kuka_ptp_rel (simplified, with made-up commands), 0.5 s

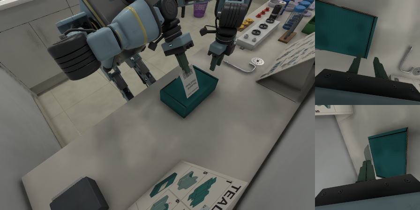R joints 148 24 -89 116 -103 93 3, 518 -59 200, 58 -3 -81, -81 1 -58, 0. L joints 144 24 -98 88 -73 91 62, 556 107 141, -1 1 -100, 0 100 1, 36. Torso joints 265. Base. Camera 773 -435 595, -45 38 -81, 70 71 -5

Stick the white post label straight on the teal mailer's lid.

R: PTP_REL {A1 0.46, A2 -7.40, A3 -0.49, A4 -5.65, A5 0.64, A6 -0.44, A7 1.88}
R: GRIP(0.1)
L: PTP_REL {A1 -0.08, A2 0.07, A3 -0.03, A4 0.03, A5 -0.04, A6 -0.07, A7 -0.05}
